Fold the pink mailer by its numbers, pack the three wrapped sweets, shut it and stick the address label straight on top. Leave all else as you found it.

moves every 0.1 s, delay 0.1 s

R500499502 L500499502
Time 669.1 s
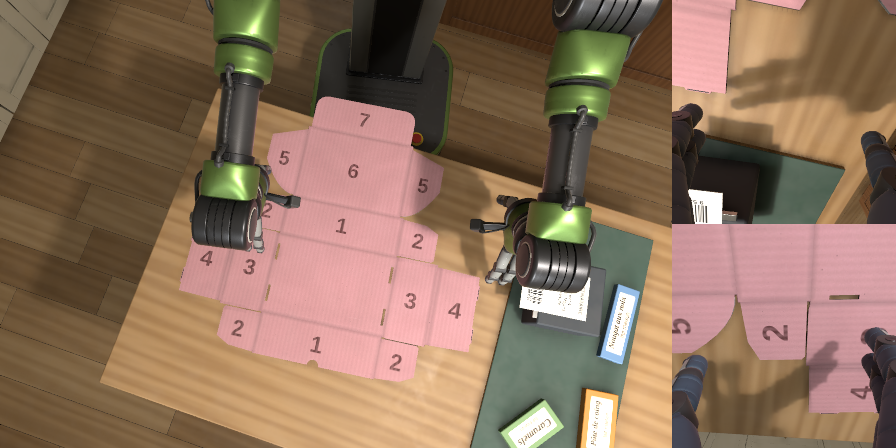C579 R463717302500600500487500401126t500425646i512574647m488574647e471631366 L572717288500600500513500599126t500575645i512426647m488426647e581631352

B501502494
B503506479
B505511461
R501499501 B506515449
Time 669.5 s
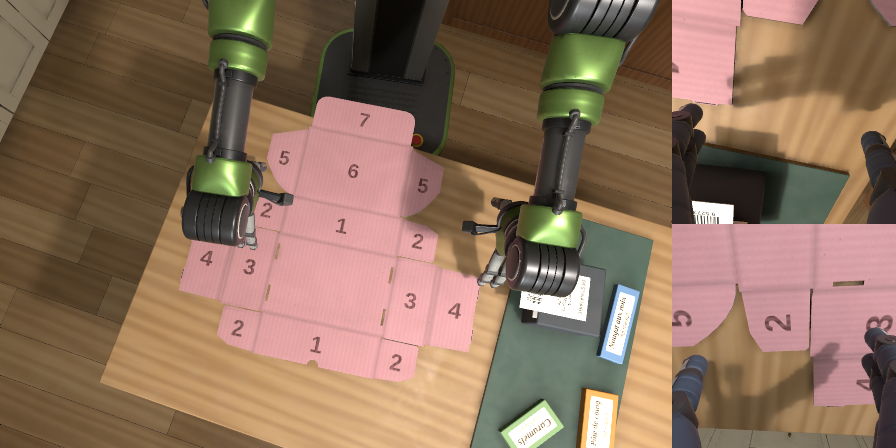C579 R457717306500600500481500402126t500425646i512574647m488574647e469631368 L565717285500600500519500598126t500575645i512426647m488426647e577631348

B507516448
B506513457
B503507475
hold
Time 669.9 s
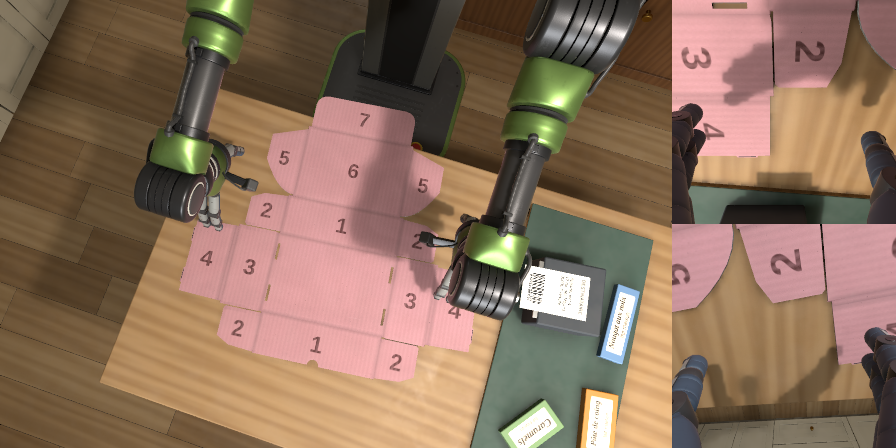C579 R445717313500600500469500405126t500425646i512574647m488574647e465631374 L550718279500600500531500595126t500575645i512426647m488426647e570631340

hold
hold
L500498502
hold
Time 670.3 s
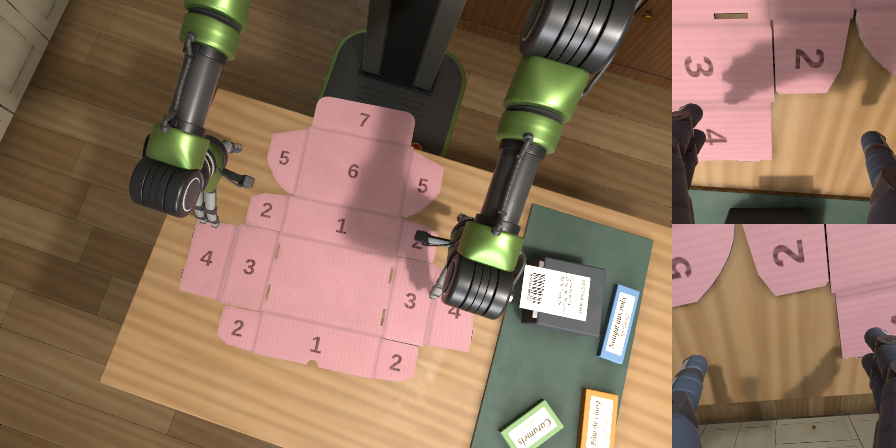C579 R445717314500600500469500405126t500425646i512574647m488574647e465631374 L550717280500600500531500595126t500575645i512426647m488426647e570631341

hold
hold
hold
hold
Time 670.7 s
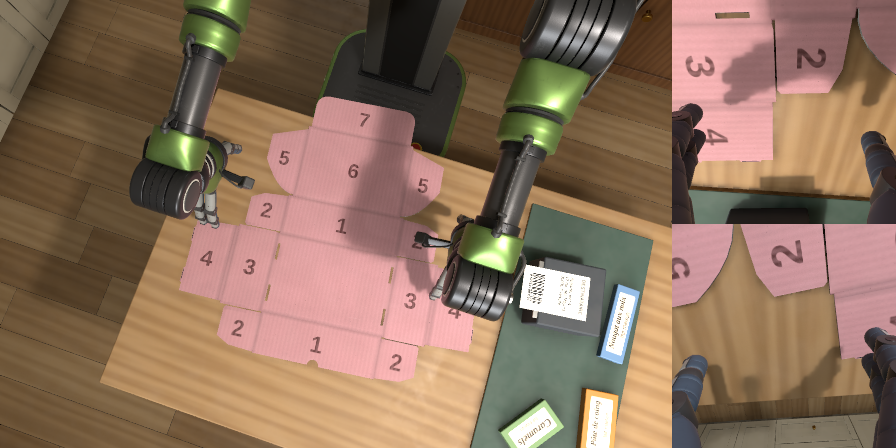C579 R445717313500600500469500405126t500425646i512574647m488574647e465631374 L550717279500600500531500595126t500575645i512426647m488426647e570631340

hold
Lt500502499i500498499m500498499
Lt500509496i500491496m500491496
Lt500519489i500481489m500481489
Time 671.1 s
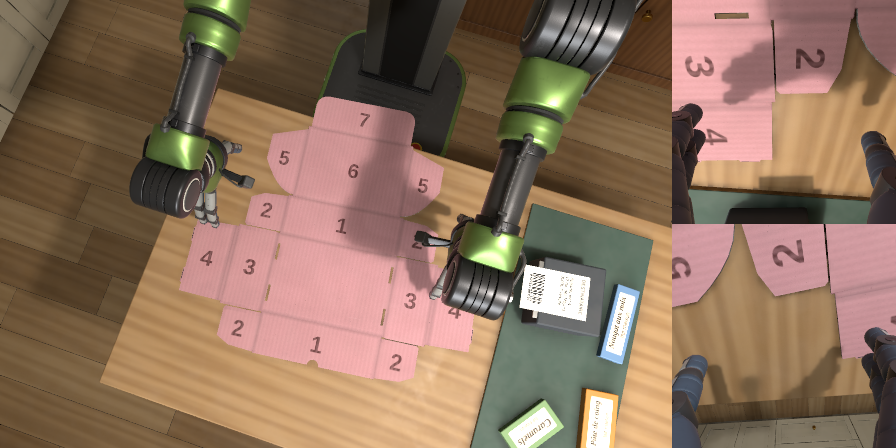C579 R445717314500600500469500405126t500425646i512574647m488574647e465631374 L550717279500600500531500595126t500576645i512425646m488425646e570631340

Lt500524484i500476485m500476485
Lt500520485i500479485m500479485
Li500487490m500487490
hold
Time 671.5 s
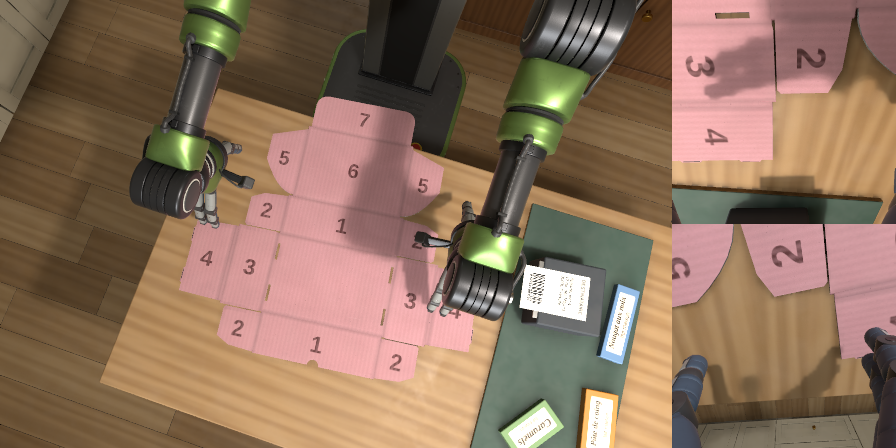C579 R445717314500600500469500405126t500425646i512574647m488574647e465631374 L550717279500600500531500595126t500601629i512400630m488400630e570631340

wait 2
Rt500498499i500502499m500502499
Rt500491495i500509495m500509495
Rt500481489i500519489m500519489
Rt500476484i500525485m500525485
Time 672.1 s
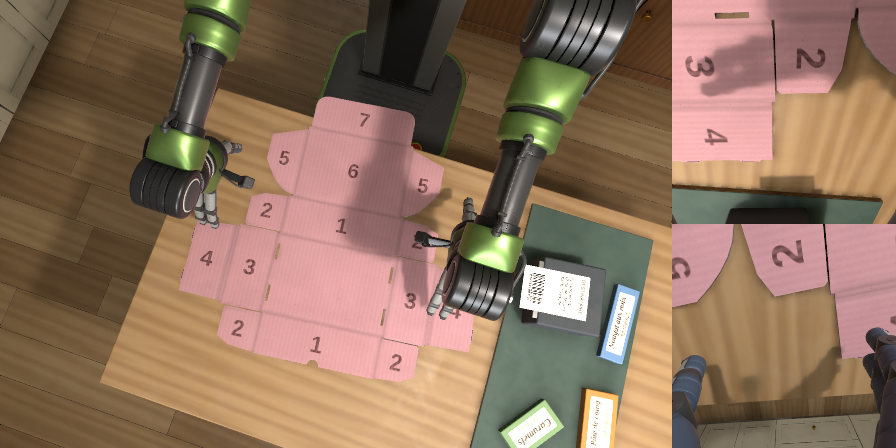C579 R445717314500600500469500405126t500421643i512578645m488578645e465631374 L550717279500600500531500595126t500603627i512398629m488398629e570631340

Rt500480485i500521485m500521485
Ri500513490m500513490
hold
hold
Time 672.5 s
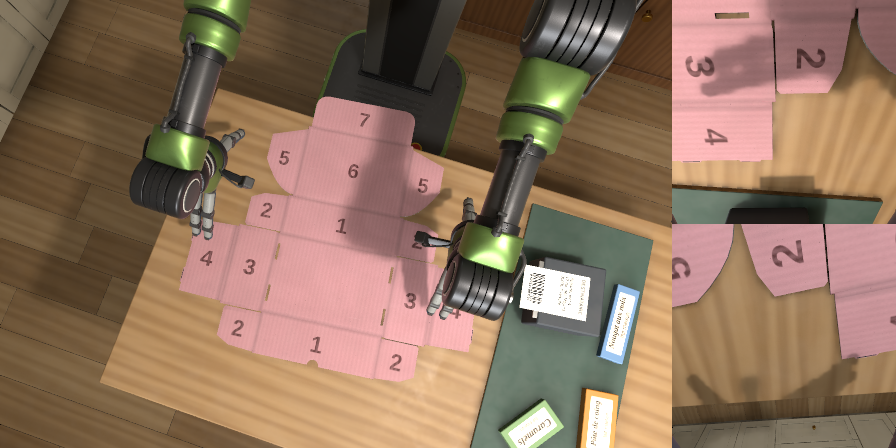C579 R445717314500600500469500405126t500399628i512601630m488601630e465631374 L550717279500600500531500595126t500603627i512398629m488398629e570631340

hold
R499496485492494503500t500509506i500490506m500490506 L494496489494504507500t500491506i500510506m500510506
R497493468483488505500t500512508i500487508m500487508 L488493477488508513500t500487509i500513509m500513509
R498489458479482507500t500501501i500500501m500500501 L485488472484512518500i500513509m500513509
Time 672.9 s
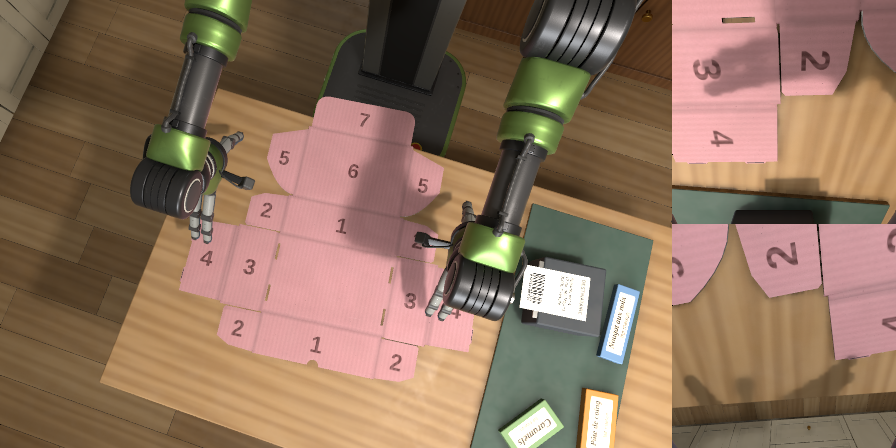C579 R445717308498600492475491403126t500405633i512595633m488595633e466632375 L548716275493600494535508593126t500596632i512405633m488405633e571632341

R500486458480479507500t500506503i500496502m500496502 L486484476484515519500t500490507i500511508m500511508
R504481462483476507500t500503502 L488479482486517519500t500489508i500509506m500509506
R506478466485474508500t500503502i500492505m500492505 L490474488487519518500t500487508i500515508m500515508
R509476470487474508500t500502502i500497502m500497502 L491471494488520517500t500487508i500515507m500515507
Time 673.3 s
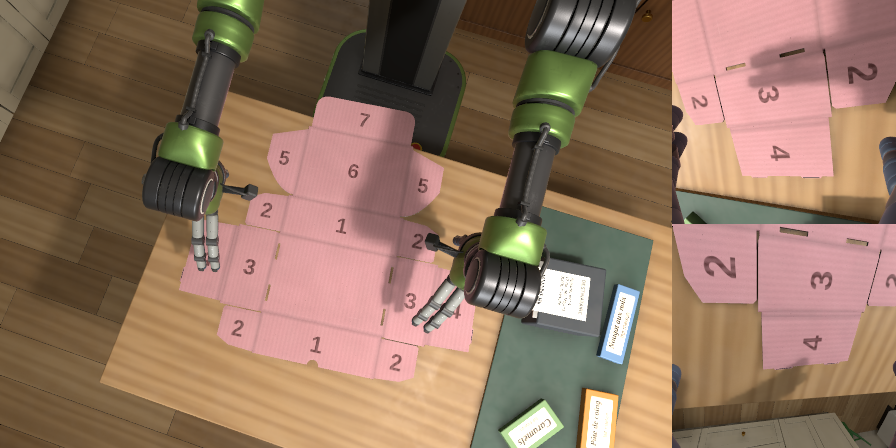C579 R445711293495595469505469405126t500410635i512591636m488591636e470634376 L543710267468593481547534581126t500583641i512417642m488417642e575638347

R511476473489473509500t500503502i500496503m500496503 L493470498489521516500t500486505i500514505m500514505
R512476476491473510500t500502501i500498501m500498501 L496470502489522515500t500488502i500510502m500510502
R513476478493472510500 L497471505489523514500t500488500i500513500m500513500
R514478481495472511500 L500472509488523512500t500489499i500512500m500512500
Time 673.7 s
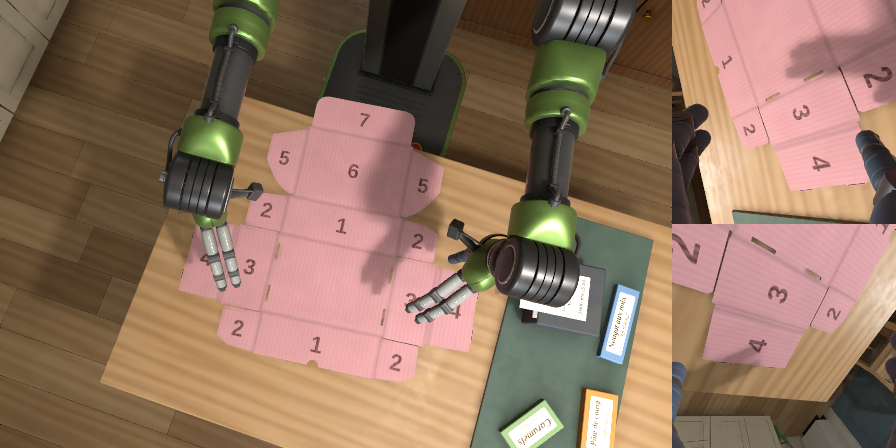C579 R449702283498590456540461417126t500412637i512588638m488588638e474636378 L540699267445581480559554560117t500567646i512434647m488434647e579642352

R515480483495473511500t500499500 L501473512488523512500t500489500i500512500m500512500
R515482486496473512500 L503475516488524511500t500488500i500512500m500512500
R515483488497473513500 L504476519488524510500t500494500i500501500m500501500
R514483489498473514500 L506478522487524508500t500492501i500506501m500506501
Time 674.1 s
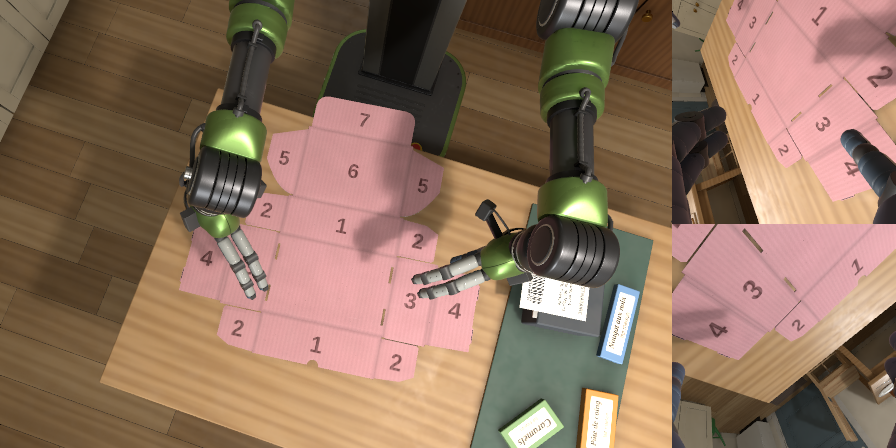C579 R455695277501588452571466438126t500410637i512588638m488588638e478638379 L540689272430570487564570532090t500554646i512447647m488447647e583646358

R514485490499474515500 L507480524487524507500t500497500i500503500m500503500
R514486492500474516500 L509482526486525506500t500496500
R514487494500475516500 L510484527486525505500i500504500m500504500
R514487496501475517500 L512486529485524505500t500491500i500506500m500506500
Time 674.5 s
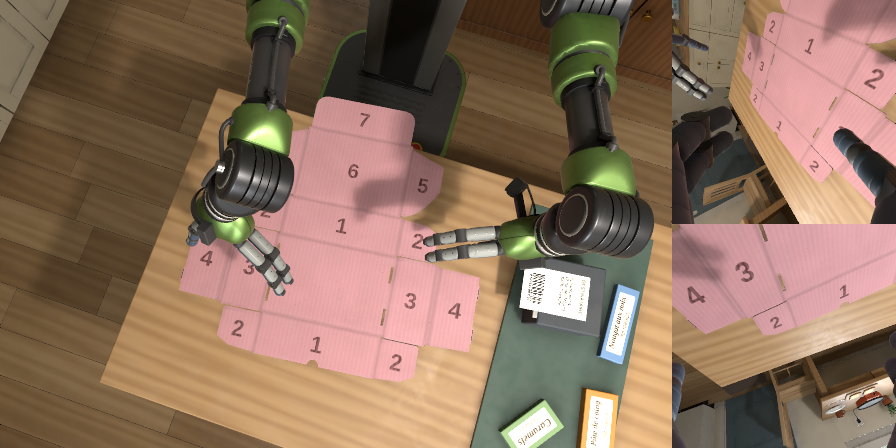C579 R460690273500588452592481466126t500410637i512588638m488588638e482639381 L543683281423563499563577500083t500550646i512450647m488450647e586650366

R513489497501477517500 L511487530486523504500t500499500i500502500m500502500
R509492499501485512500 L508491522490516503500t500493500i500506500m500506500
Lt500503500i500499500m500499500
hold
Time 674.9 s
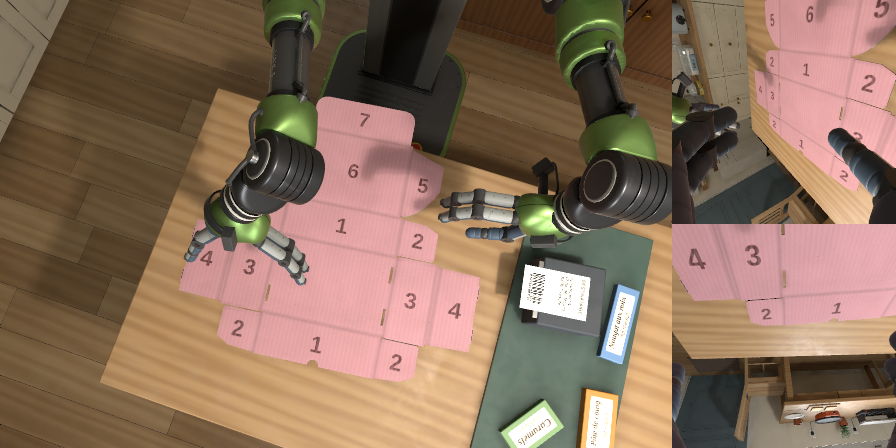C579 R464687272496588453599497486126t500410637i512588638m488588638e485641383 L547679289421561507558578476073t500545646i512455647m488455647e588653373

R499500500500500500500
hold
hold
hold
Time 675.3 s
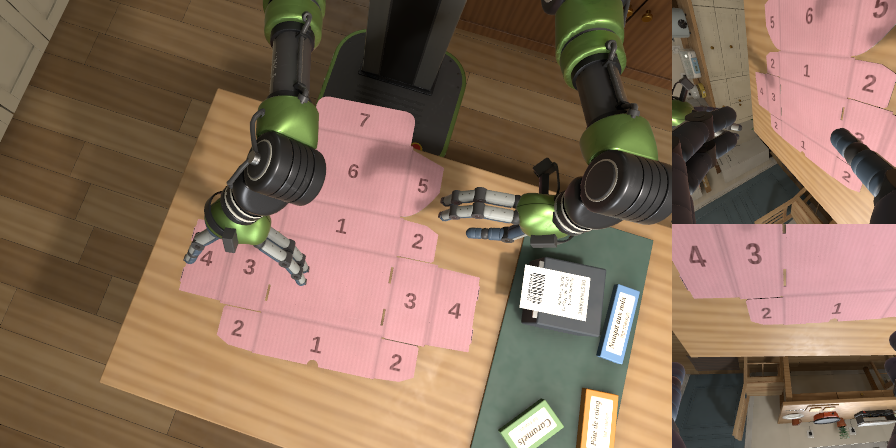C579 R463688272496588453599497486126t500410637i512588638m488588638e485641383 L546679288421561508558578476079t500549646i512453647m488453647e588653372

hold
R500498503 L500499503
R499498503 L500498503
R499498503
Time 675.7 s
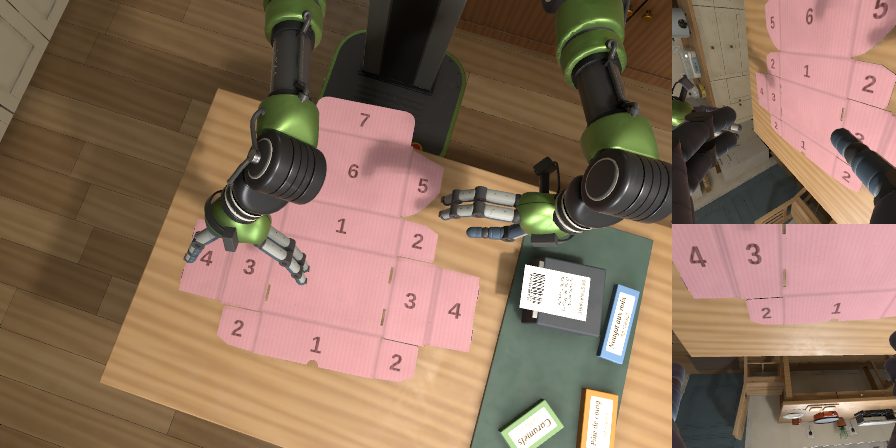C579 R464687272496588453599497486126t500410637i512588638m488588638e485641383 L547679289421561507558578476079t500549646i512453647m488453647e588653373

hold
hold
hold
R500503502e500502499 L499503502e499502498
R500509502e500508499 L499509502e499509498
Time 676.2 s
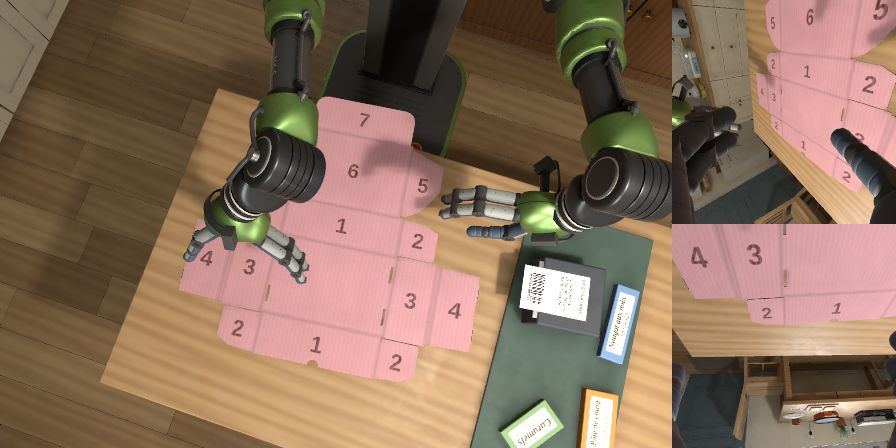C579 R463687272496588453599497486126t500410637i512588638m488588638e485641383 L547679289421561507558578476079t500549646i512453647m488453647e588653373

R500517501e500517499 L500517502e499517498
R500525501e500522498 L500525501e500523498
R500531501e500524498 L500531501e500525499
R500529501e500524499 L500529501e500525499
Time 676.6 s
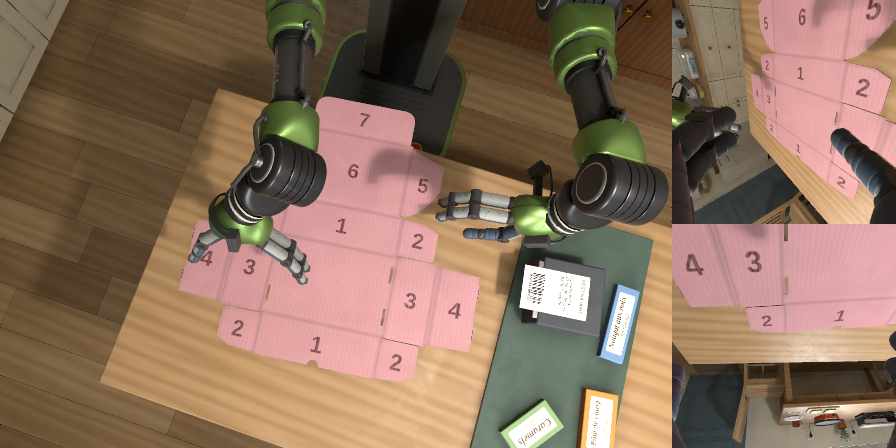C579 R463696273496588453599497486126t500410637i512588638m488588638e485648383 L546688289421561508558578476079t500549646i512453647m488453647e588661373

R500525501e500524499 L500525501e500524498
R500523501e500524499 L500523501e499524498
R500523502e499524499 L499523502e499524497
R499524501e499524498 L499524502e499524498
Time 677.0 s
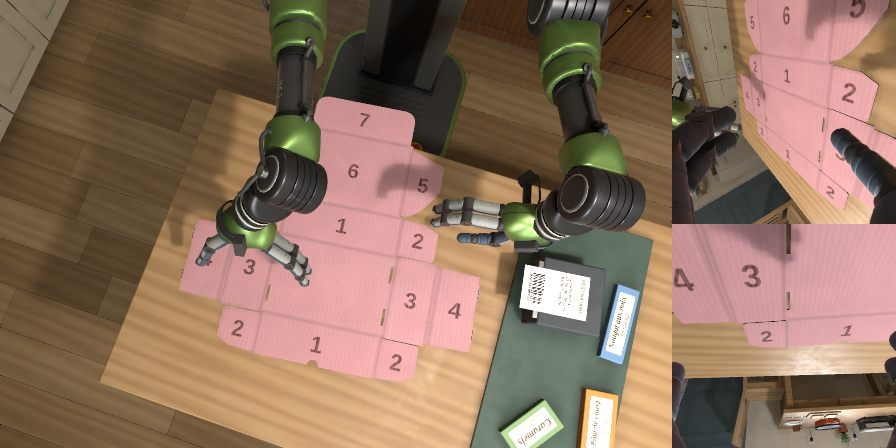C579 R464705273496588453599497486126t500410637i512588638m488588638e485658383 L547697289421561508558578476079t500549646i512453647m488453647e588670373

R499524501e499524498 L500524501e499524498
R499523501e499524498 L500523501e500524497
R500517501e500524499 L500518501e499524496
R500509501e500516499 Le499516496
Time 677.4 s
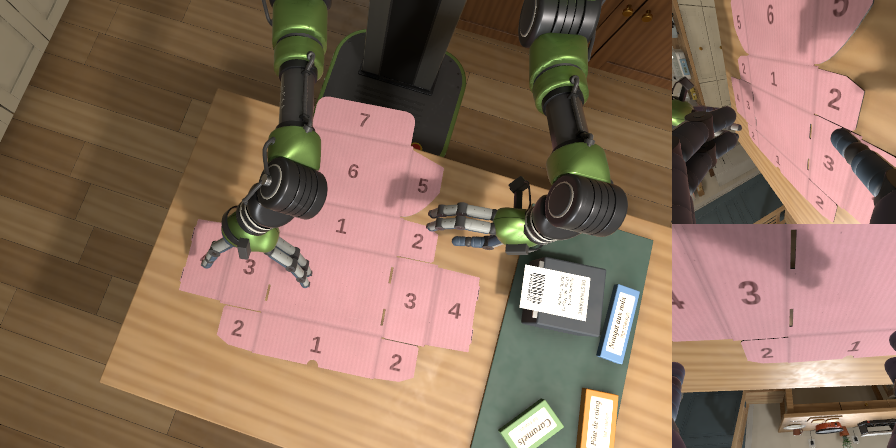C579 R463714273496588453599497486126t500410637i512588638m488588638e485667383 L546706289421561508558578476079t500549646i512453647m488453647e588679373

hold
hold
R500500502
L500501501
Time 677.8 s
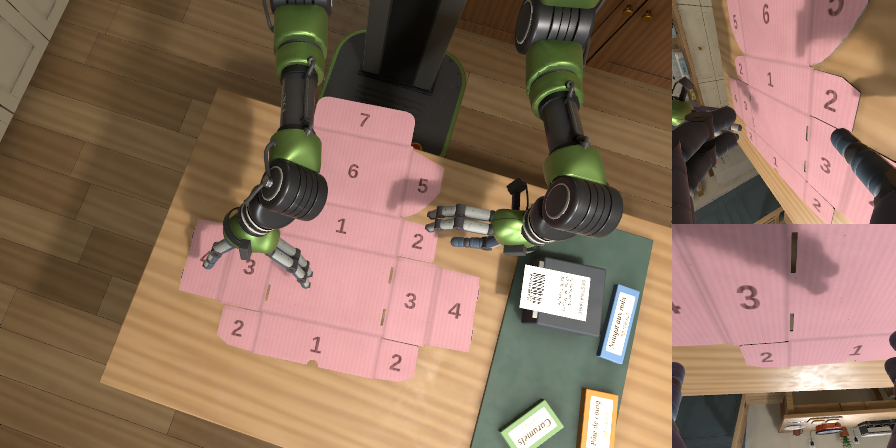C579 R463715273496588453599497486126t500410637i512588638m488588638e485669383 L546706289421561507558578476079t500549646i512453647m488453647e588681373

hold
R500501501
R498509500 L499506500
R497520499499500500500 L499514499
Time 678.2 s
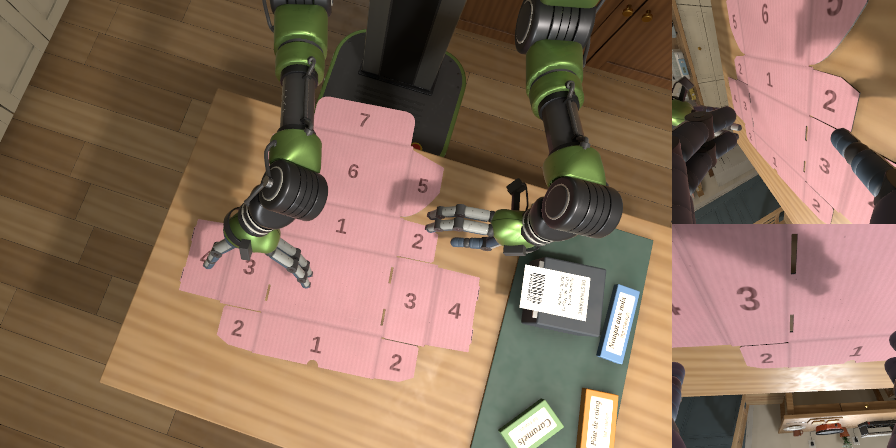C579 R463716272496588453599497486126t500410637i512588638m488588638e485669383 L546707289421561507558578476079t500549646i512453647m488453647e588681373

R496528498 L498520499
R497529498 L498522498500500499500
R498525499 L498522498
R500519501 L498522498
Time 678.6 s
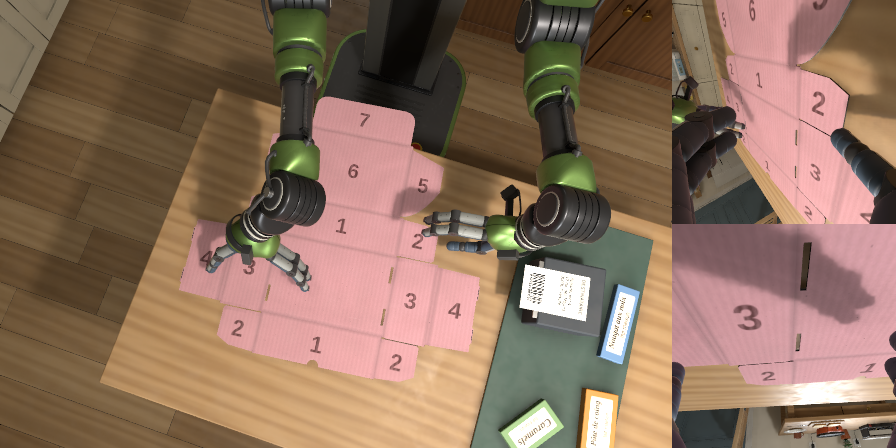C579 R462726271496588452599497486126t500410637i512588638m488588638e484668382 L546715288421561508558578477079t500549646i512453647m488453647e588681373

R500515502 L498516499500500500500
R500513502 L499508500
R500514502
R500513501
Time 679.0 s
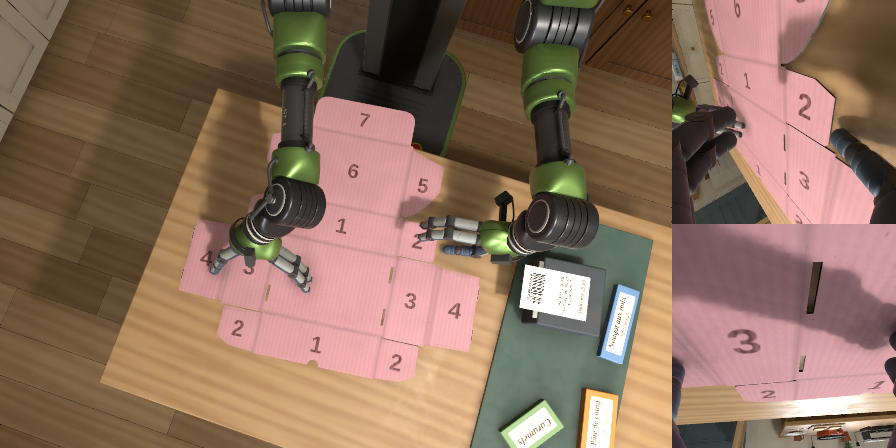C579 R462731271496588452599497486126t500410637i512588638m488588638e484667381 L545719287421561508558578477079t500549646i512453647m488453647e588681373

R500512502
hold
Rt500502501
Ri500497502
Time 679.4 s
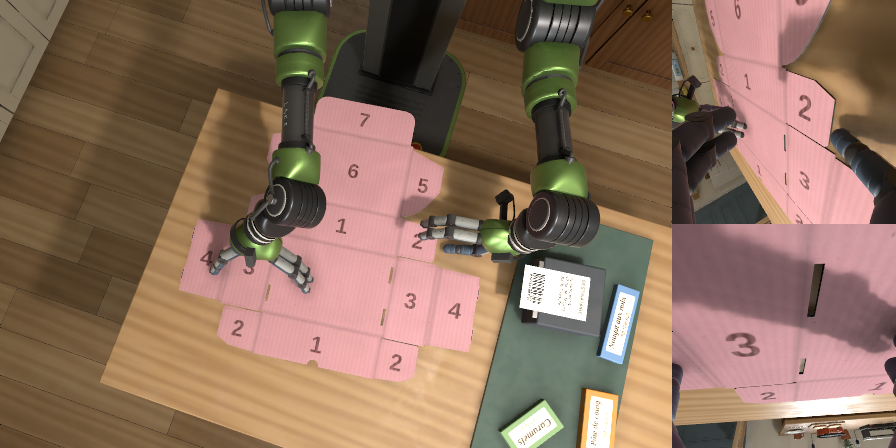C579 R462731271496587451599497486126t500409636i512590636m488588638e484666380 L546719288421561508558578477079t500549646i512453647m488453647e587681373

hold
Rt500503502i500496503
hold
Ri500495503
Rt500504502i500494503 L499500498
Ri500494504
hold
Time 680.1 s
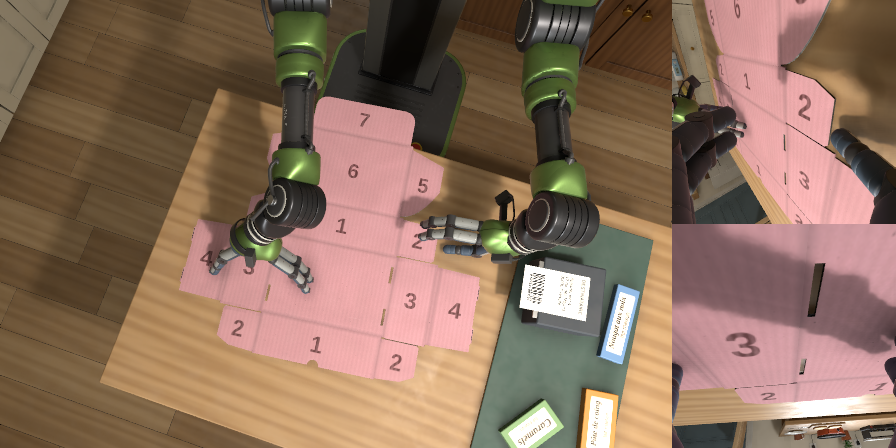C579 R462731271496587452599497486126t500409636i512590636m488588638e484666380 L546719287421561508558578477079t500549646i512453647m488453647e587681372

Rt500503501i500496502m500499500
Rt500505503m500497502
Rt500507504i500493503m500494503
Rt500512507i500490506m500492505 L498501500
Rt500515508i500488507m500490504 L494504501
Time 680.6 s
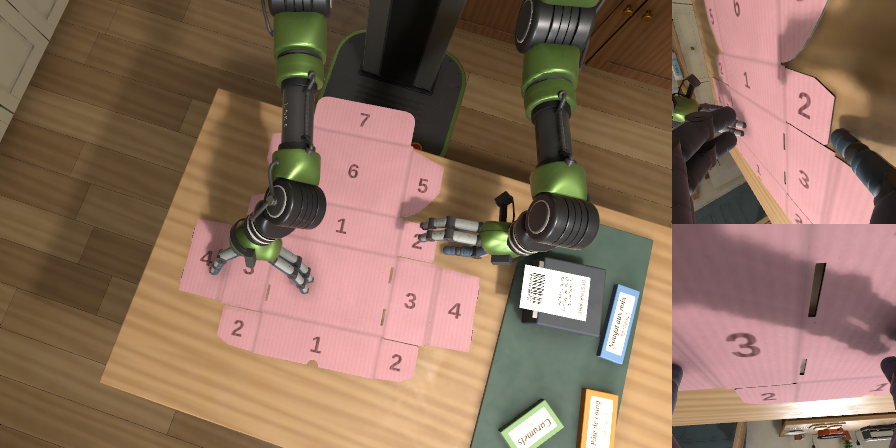C579 R462731271495588452599497486126t500410635i512591635m488583640e484666380 L545719287421561508558578477079t500549646i512453647m488453647e587680372

L489507502
R501511503500499499500t500513506i500488506m500496501 L486506503
Rt500512507i500487507m500501500 L486503503
Rt500508505i500490506m500505498 L490502503t500502500
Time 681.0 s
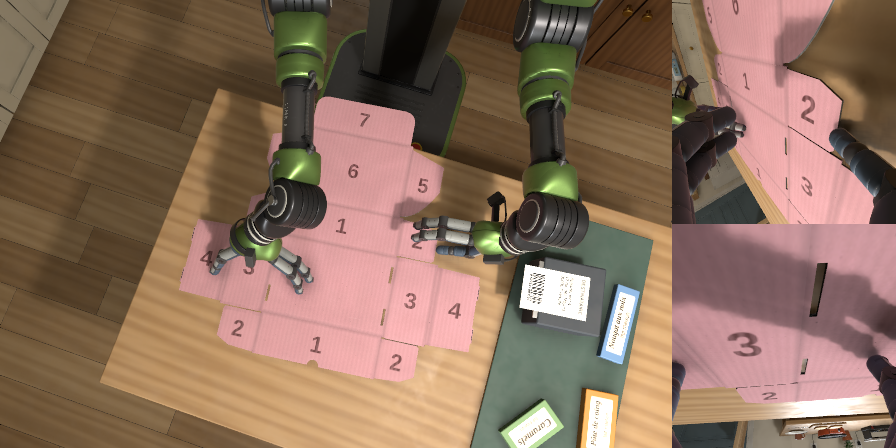C579 R462731271495587451599498486126t500411636i512591635m488576643e484667380 L542721288421561508558578476078t500547646i512453647m488453647e586680373

Rt500506504i500492505m500506497 Lt500503500
Rt500505503i500494504m500506497 L495503502
Ri500494504
Rt500507504i500493504 L496502502
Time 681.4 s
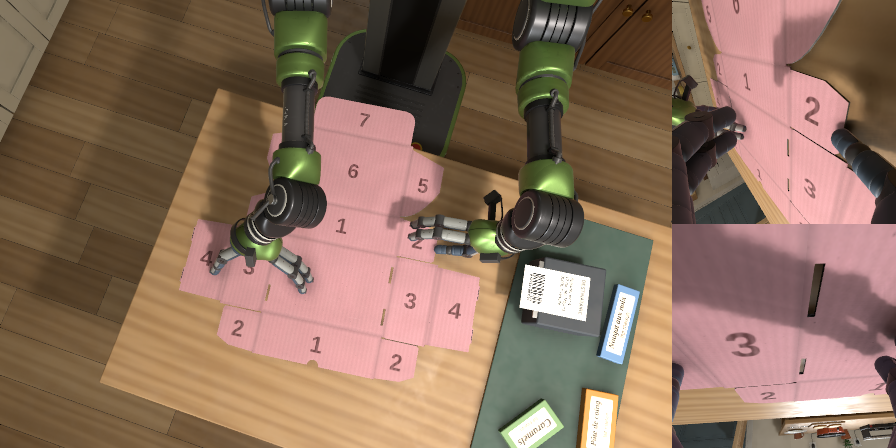C579 R462731271496587451599497486126t500410636i512590636m488583640e484667380 L541720288422562507559577476079t500549645i512453647m488453647e586681373

Rm500500501 L496501502
Rm500499501 L496500501
L496499501
L496498501
Rm500500499 L496498501
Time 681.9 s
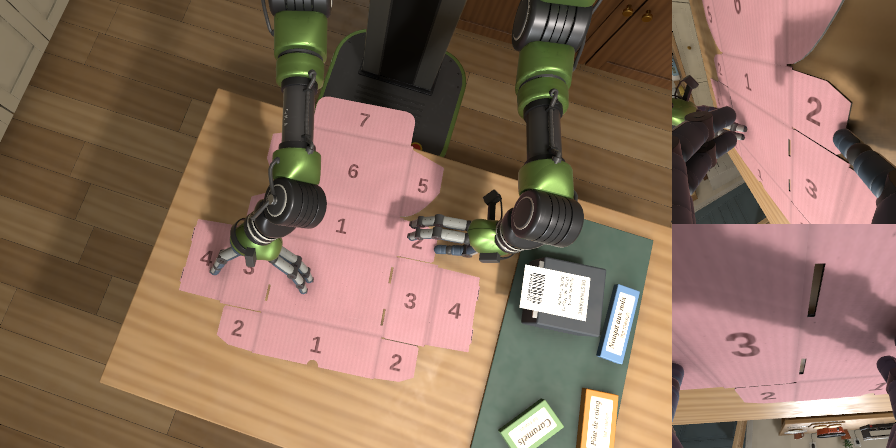C579 R462731271496587451599497486126t500410636i512590636m488583641e484667380 L541720288422562507559577476082t500551645i512453647m488453647e586681373

Rt500506504m500501499 L496496501t500498501
L496495501t500496501
Rt500507504 L496493501
L495491501501501502500t500493500
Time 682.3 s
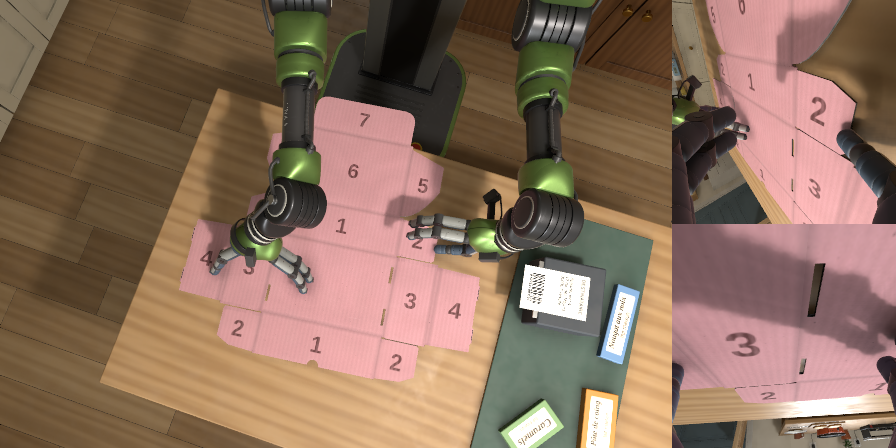C579 R462731271496587451599497486126t500410636i512590636m488583640e484667381 L540719288422562508559578477084t500554646i512453647m488453647e586681373

Rt500507504 L494488502501501504500t500492500
L493484502502501508500t500491500
Rm500499500 L489478503503502512500t500490501
L483474504503502514500t500489501
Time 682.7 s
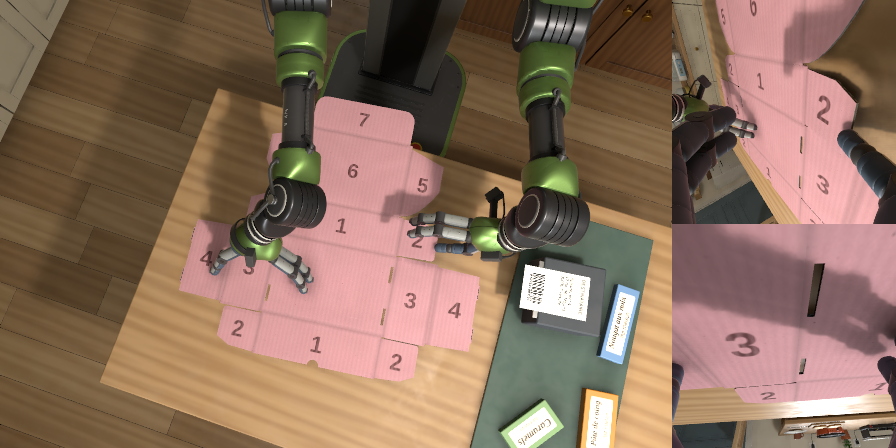C579 R462731271496587451599497486126t500410636i512590636m488583640e484667381 L540714288419558509555580477085t500554645i512453647m488453647e586680372

L471475506502502512500t500488501
Rt500509505i500493505m500500501 L460481508502502509500t500488501
Ri500492505m500499501 L452492510
L453503511t500502501
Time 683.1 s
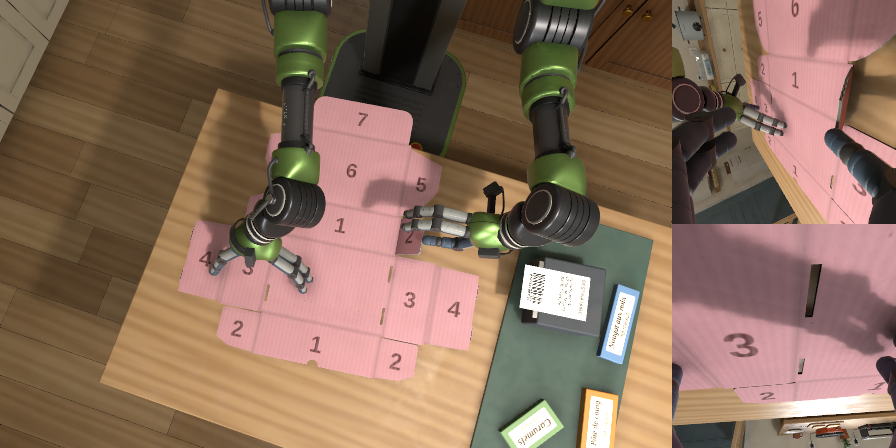C579 R462731271496587451599497487126t500409636i512590636m488583640e484667380 L533705289414549511546586478070t500540645i512453647m488453647e585680370

Rt500508504i500493504m500499500 L457513511501500502500t500507501
Rt500506504m500501499 L462522510t500510501
R501511503i500493504m500502499 L470531508t500513500
Rt500507504m500501500 L477532506t500510500
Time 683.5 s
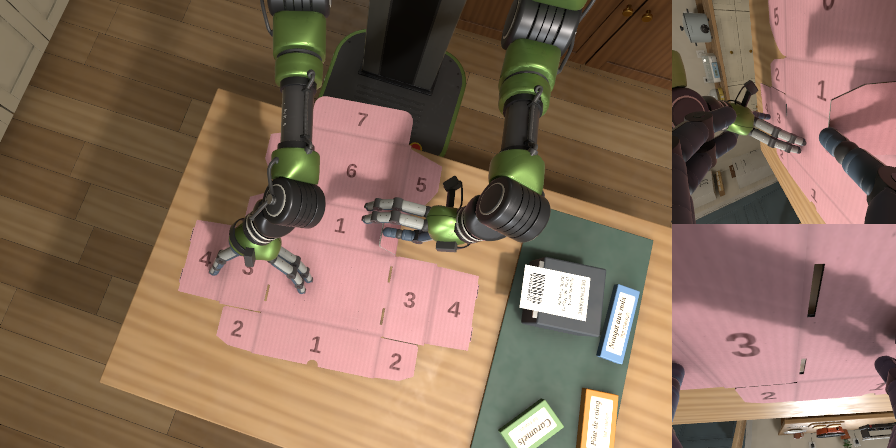C579 R462731271496587451599497486126t500410636i512591636m488582640e484667381 L516709293413547512544587478073t500543646i512453647m488453647e581680372

Rt500507504m500501500 L487523503t500508499
Rt500506504m500501500 Lt500506499
Rt500505503i500494503 L499503500
Rm500501499
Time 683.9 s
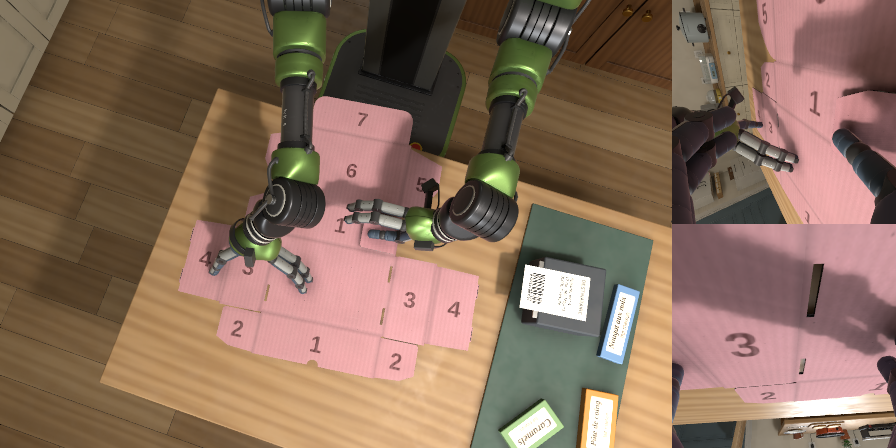C579 R462731271496587451599497486126t500410636i512591636m488584640e484667381 L511716294412547512543587479081t500551646i512453647m488453647e580680373

Rt500504502i500495503m500502499
Lt500501500
Rt500506504i500494504m500501500
Rt500508505i500493505m500497501 Lt500501500
Rt500509506i500492505m500496502 L500501500t500499500
Rt500508504i500493504m500498501
Rt500506504i500494504m500501500
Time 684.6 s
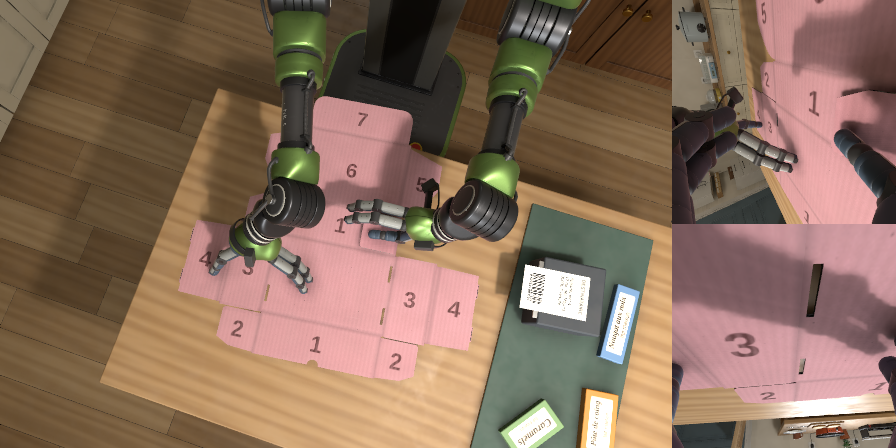C579 R462731271496587451599497486126t500410636i512590636m488583640e484667381 L511716294412547512544587479081t500551645i512453647m488453647e580680373

Rt500505503i500495503m500502499
Rt500504503m500502499 L500500500t500499500
Rt500504502 Lt500498501i500501500m500501500
Rt500503502i500496502m500502499 L509498499502499493500t500489501i500510500m500510500
Rt500501500i500499500m500504497 L522496497504498484500t500488500i500512500m500512500
